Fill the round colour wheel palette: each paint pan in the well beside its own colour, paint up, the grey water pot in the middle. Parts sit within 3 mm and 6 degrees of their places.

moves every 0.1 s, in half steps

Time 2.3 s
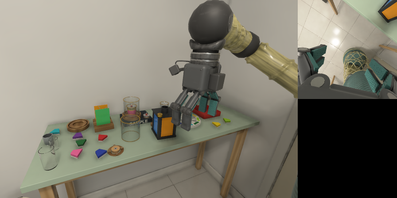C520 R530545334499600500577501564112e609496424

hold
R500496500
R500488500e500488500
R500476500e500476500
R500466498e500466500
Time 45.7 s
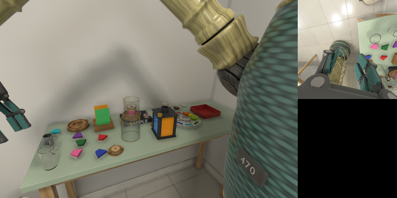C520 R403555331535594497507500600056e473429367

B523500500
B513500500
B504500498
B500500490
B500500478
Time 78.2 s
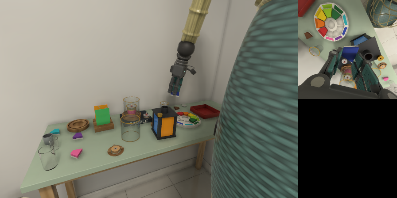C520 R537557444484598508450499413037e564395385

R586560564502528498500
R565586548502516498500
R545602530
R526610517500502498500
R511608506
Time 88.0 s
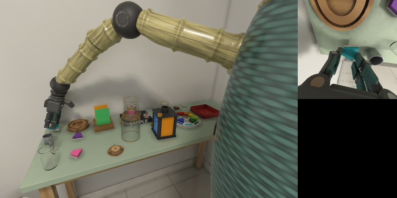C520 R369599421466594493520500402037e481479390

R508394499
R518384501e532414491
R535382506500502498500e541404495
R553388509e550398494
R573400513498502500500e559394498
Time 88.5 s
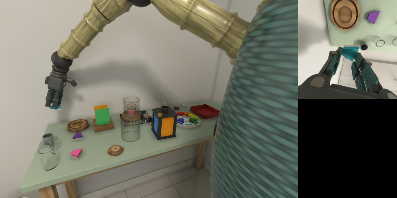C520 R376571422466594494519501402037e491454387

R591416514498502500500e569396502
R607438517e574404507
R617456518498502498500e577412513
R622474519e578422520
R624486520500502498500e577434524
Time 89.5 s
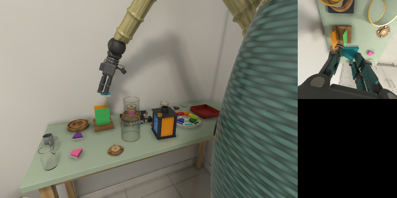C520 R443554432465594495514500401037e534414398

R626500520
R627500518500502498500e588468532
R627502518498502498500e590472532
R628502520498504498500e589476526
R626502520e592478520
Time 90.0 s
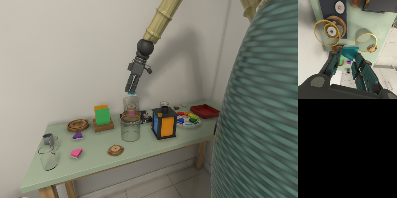C520 R478555438465594496511500401037e559405406

R627500518500504498500e593480516
R627500518
R626500520500502498500
R626502520500504498500
R627504518
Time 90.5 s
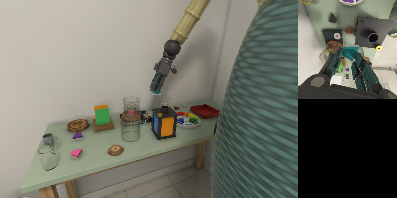C520 R509554443465594497508500400037e587401410

R623506517501502496500
R609512515
R593518514500502498500
R587526515500504498500e538504505
R595542515e524510516
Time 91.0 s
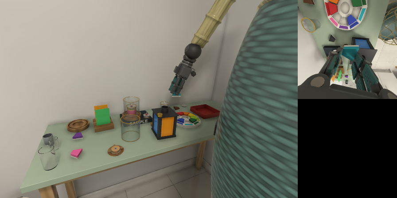C520 R540560448465594498506500400037e607401412

R599562515500502498500e531526542
R589586514e542550572
R573602513500502498500e545570593
R551606509e537580600
R532600504501502496500e528584596
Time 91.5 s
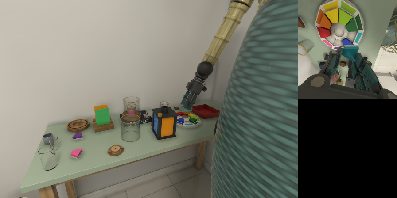C520 R559582451465594498504500400037e620416432

R518588499e516578582
R508574499e511570567
R504554499e508552546
R502538498e506540534
R500518498e505520517
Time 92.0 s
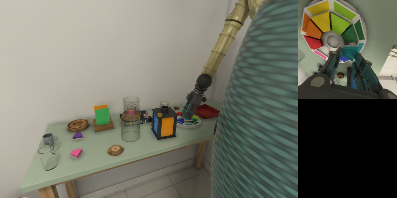C520 R561600451466594499504500400037e623433448

Re500504502
hold
hold
hold
R500500500
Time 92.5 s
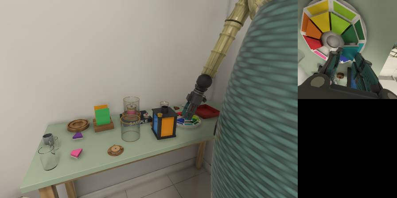C520 R561600451466594499504500400037e623433449

R500502500
R498504498
R498506498
R500508500
R500510500500498502500
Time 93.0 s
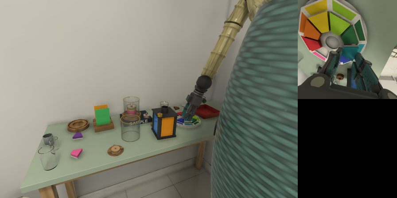C520 R561602451466594499504500400037e623435450

R498510498
R500510500
R500510500
R498510498
R500510498
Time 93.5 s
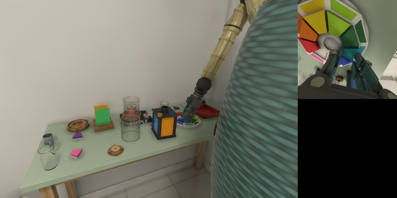C520 R561605451466594498504500400037e625439453

R500510498500500500504
hold
hold
hold
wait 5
R498500500500500500510
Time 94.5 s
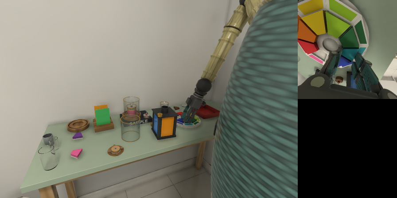C520 R561606451465594498504500400037e625440454

R498500500500500500509
hold
hold
R500490498
R500476498
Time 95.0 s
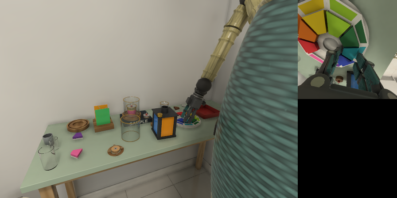C520 R561605451465594498504500400046e625440453

R498454498
R496430497
R490408496500496500500
R482392489500488500500
R465388482500482500500
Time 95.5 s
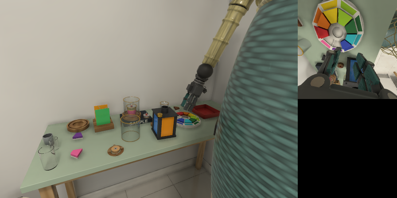C520 R558582449465594497510500401046e619418435

R446392472500478500500
R429406463500476500500
R413426454500474500500
R401446448498474500500e434468446
R392464447498472500500
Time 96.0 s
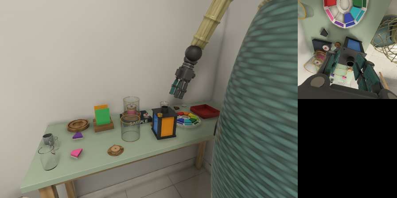C520 R539561439468594490531500405046e600400410

R388478444498470502500
R386490442498468502500
R387498440500468502500
R384500441500468502500
R384500441497468504500
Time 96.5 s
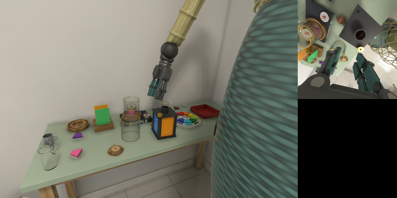C520 R506558421474594480560500420046e576400404

R385502439497466504500
R386502442500466502500
R384500441500466502500e422522494
R385500439498466502500
R386502442498468502500
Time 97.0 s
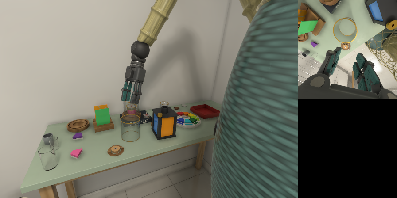C520 R478558407481594473580499440046e553405400

R384502441499468504500
R385502439499468504500
R387504440498470502500
R386512442498470502500
R388526444500470502500
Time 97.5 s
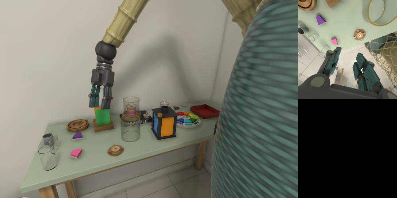C520 R444560389490594468595499469046e530414393

R394544445500472502500
R401562448498474502500
R414580457497476504500
R433594468499480504500
R454602476500482502500
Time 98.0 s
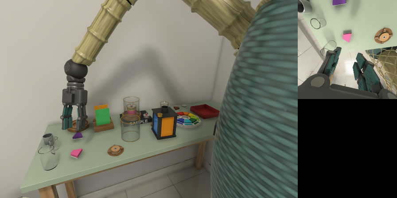C520 R422580377498594466600499492046e505435390

R471596483500486502500
R485584491500492502500
R494566499500496502500e476550520
R498548500
R498528500
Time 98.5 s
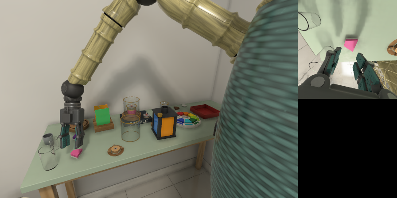C520 R418599375500594465600499498046e495452393

R500512500
hold
hold
hold
R500512500
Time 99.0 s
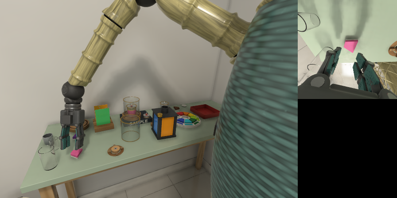C520 R418600376500594466600500498046e494453393

R500524502
R499532504
R499532504
R500526500
R500516500
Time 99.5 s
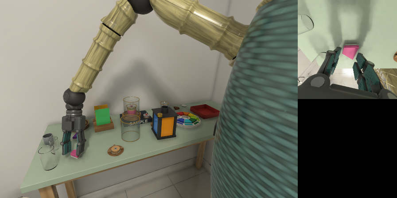C520 R418608376500594466600499498046e492458395

R500508500
hold
R500500500
R500500500502500500484
hold
hold
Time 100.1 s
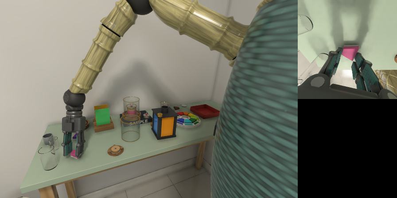C520 R418608376499594466600500498037e491459394

hold
hold
hold
R500482500500500500504
R500460500
R502434500
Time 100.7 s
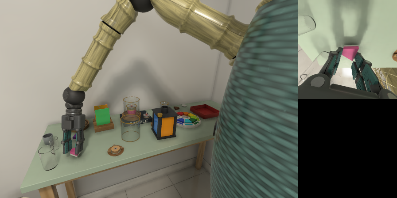C520 R418604376499594466600500498037e493456394

R504412501500498500500
R511392506500486500500
R522380516500472500500
R538380527500464500500
R552388538498458498500
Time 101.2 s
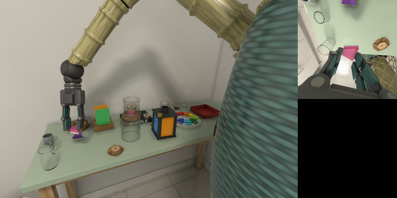C520 R423575380504594467599501515037e506436392

R570406551498456498500e570444539
R585426560498454498500e573452547
R596446568500450498500e571460549
R603464573500448498500e569468549
R607482576500446498500e567476548
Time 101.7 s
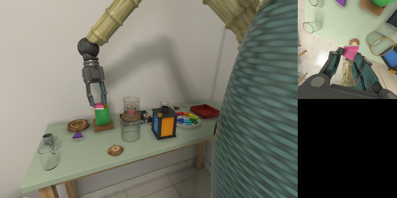C520 R447556396518594472582501557037e526423404

R608492578500444498500
R608498578500442498500
R610500578501440496500
R608500578501440496500e568486542
R608500578500440498500e574488541
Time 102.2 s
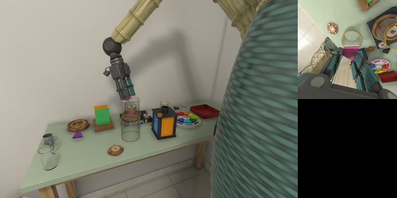C520 R473555416529594484546501589037e545418417

R610500578502440498500e579486536
R610500578502440498500
R608500578500440498500
R606502577500440498500
R606502577502442498500e599494527
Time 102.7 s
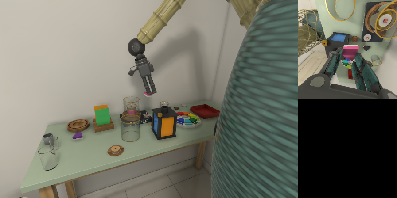C520 R506556439533594504486501599037e569415427

R608502578502444498500e607498529
R609508576500444498500e607502527
R605520575500446498500e603508526
R601538572502450498500e591518528
R595556569502452498500e576524530
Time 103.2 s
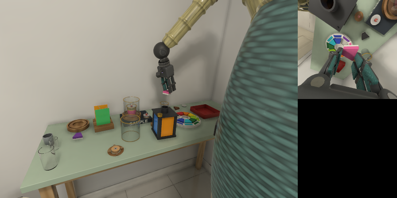C520 R534560460527594520440500580037e599417435

R583576559502454498500e548534537
R569594549500456498500e523542545
R549606535500462500500e495550550
R531608522502468500500e480556553
R518594511502478500500e473556550
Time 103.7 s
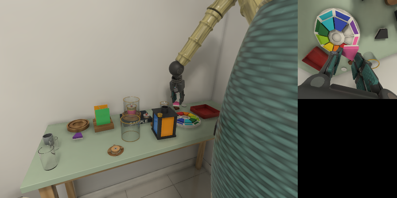C520 R551586473518594529414500552037e604430448

R510578504500488500500e474552544
R504558499e480542535
R502538498
R500518498
R500504498
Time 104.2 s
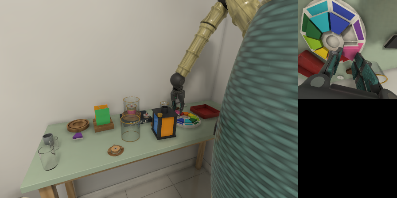C520 R552600473516594530412500547037e598439456

hold
hold
hold
R502504500
R504506501
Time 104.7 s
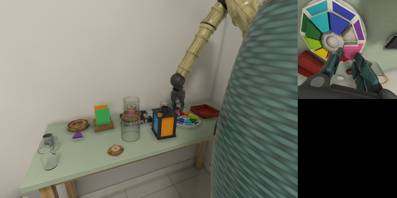C520 R552600473516594530412500547037e598439456

R502508498
R500510498
R500510500
R500510500
R500510498
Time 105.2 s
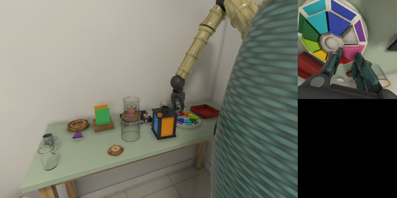C520 R553603473516594530412500547037e597442458

R500510498
R500510500
R498510500
R498508500e503510507
hold
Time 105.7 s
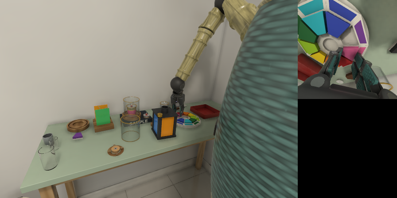C520 R553606474516594530412500547037e597444459

R500498500
hold
hold
hold
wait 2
R500500498500500500510
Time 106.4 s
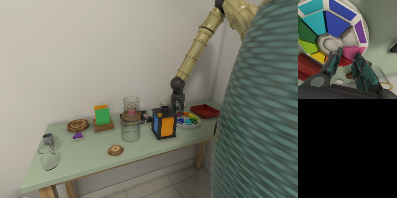C520 R553606474516594530412500547037e597444459

R500500498500500500509
hold
hold
R498492500
R500476500
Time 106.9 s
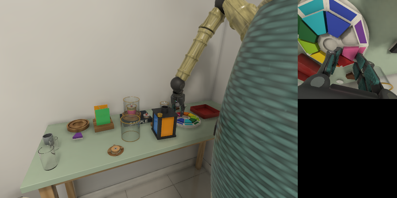C520 R553605474516594530412500547046e597444459

R500454498
R496430497
R487410494500502500510e521432447
R472396487500508500500e523432441
R453396480500512498500e510440445
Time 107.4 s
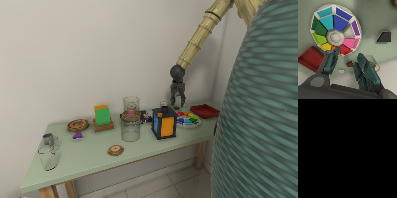C520 R550585472516594530413499549056e602428447

R430406471500512498500e486452455
R411426464500514500500e459466466
R396446457500514500500e433478476
R388464454500516500500e414490481
R385480451498516500500e403500485
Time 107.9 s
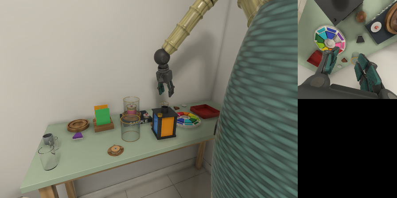C520 R525566462521594528420499561056e589419437

R383490451498516500500e399506486
R383498451500518500500e395512486
R383502451500518502500e395516484
R383502451500518502500e400520480
R383502449500518502500e402524479
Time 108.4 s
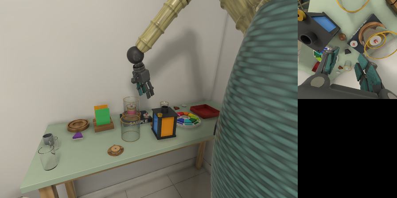C520 R496564450525594524430500572056e560422432

R385502449500518502500e405526475
R385500451500518500500e407528474
R385502451500518500500e409534472
R385502451500520502500e412536470
R385502451500518502500e414538467
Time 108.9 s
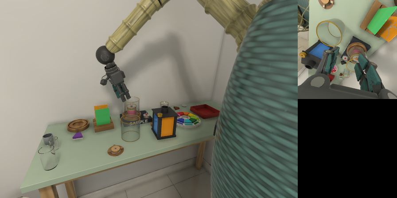C520 R461564434529594518446500584056e534430423

R385502451500516502500e415542465
R385508451500518502500e417548463
R384516453500518502500e415556463
R388526454500516500500e415566463
R394542457502514500500e417576463
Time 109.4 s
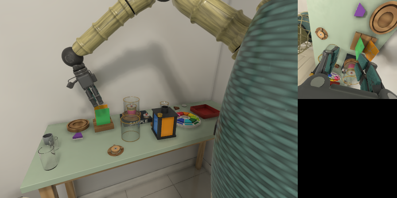C520 R429567421532594513461501592056e510445413

R402562458502514502500
R417578465502512502500
R439590475502510502500
R462590485500508502500
R481580495
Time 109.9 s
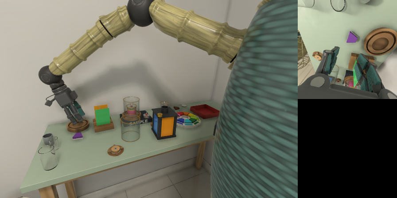C520 R409588412534594509471501596056e491469405

R492566501502502502500e483548503
R500548502
R500528502
R502512500
hold
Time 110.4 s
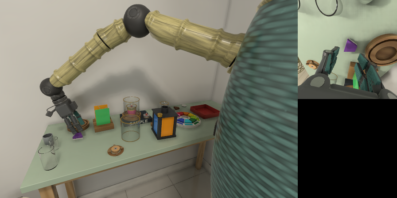C520 R408600412533594510472500596056e488477405

hold
hold
R499512504
R499524506
R501532504
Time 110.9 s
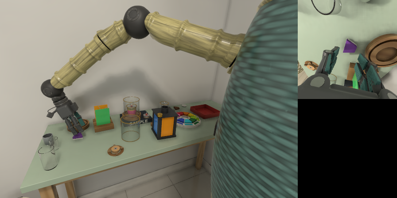C520 R408602412533594510472500596056e487479405

R502532502
R502526500
R500516500
R500508500
hold
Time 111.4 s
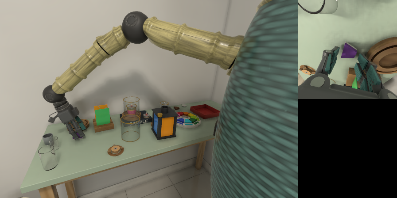C520 R408608413533594510472500596056e486483405

hold
R500500500500500500475
hold
hold
hold
